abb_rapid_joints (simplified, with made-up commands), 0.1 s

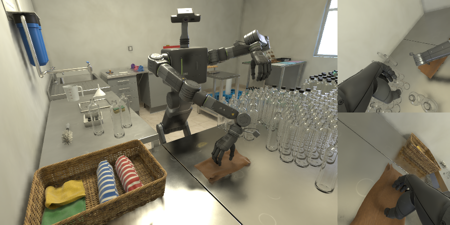R joints 68 -9 -104 29 59 -92 135, 547 -87 25, 0 -2 -100, 4 -100 1, 62, tips 15 8 125, 21 85 126, 4 85 126, -13 86 121, -27 86 110. L joints 113 56 -93 119 81 -73 51, 443 182 393, 0 0 -100, -96 27 0, 30, tips 15 -24 125, 21 -69 125, 4 -69 125, -13 -70 122, -28 -72 110. Torso joints 365. Base. Camera 1111 -640 604, -84 38 -38, 43 90 -4
T_ROB_R: MoveAbsJ [68.3,-9.3,-103.6,29.1,59.2,-92.3,134.8], v10, fine, tool0;
T_ROB_R: g_MoveTo 61.9;
T_ROB_R: Set_thumb [14.9,8.3,124.7];
T_ROB_R: Set_index [21.1,85.1,125.5];
T_ROB_R: Set_middle [4.0,85.3,125.6];
T_ROB_R: Set_ring [-12.8,85.7,121.3];
T_ROB_R: Set_little [-26.8,85.6,110.2];
T_ROB_L: MoveAbsJ [113.0,56.0,-92.8,119.0,80.9,-73.2,50.6], v10, fine, tool0;
T_ROB_L: g_MoveTo 30.5;
T_ROB_L: Set_thumb [15.2,-24.0,124.5];
T_ROB_L: Set_index [21.2,-69.5,125.2];
T_ROB_L: Set_middle [4.0,-69.5,125.2];
T_ROB_L: Set_ring [-13.0,-70.2,121.8];
T_ROB_L: Set_little [-27.5,-71.6,109.6];
Set_torso [364.7];
Set_base [0.0,0.0,0.0];

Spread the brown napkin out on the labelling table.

T_ROB_R: MoveAbsJ [66.9,-10.4,-101.3,26.3,56.4,-91.7,133.5], v150, fine, tool0;
T_ROB_R: g_MoveTo 62.2;
T_ROB_R: Set_thumb [15.0,8.7,124.7];
T_ROB_R: Set_index [21.1,84.5,125.5];
T_ROB_R: Set_middle [4.0,84.8,125.6];
T_ROB_R: Set_ring [-12.8,86.0,121.3];
T_ROB_R: Set_little [-27.8,88.2,109.0];
T_ROB_L: MoveAbsJ [112.9,55.9,-92.9,119.0,80.9,-73.2,50.6], v10, fine, tool0;
T_ROB_L: g_MoveTo 30.7;
T_ROB_L: Set_thumb [15.5,-24.6,124.6];
T_ROB_L: Set_index [21.1,-69.5,125.2];
T_ROB_L: Set_middle [4.1,-68.7,125.1];
T_ROB_L: Set_ring [-13.0,-70.2,121.7];
T_ROB_L: Set_little [-27.5,-71.8,109.6];
Set_base [-0.1,0.0,0.0];
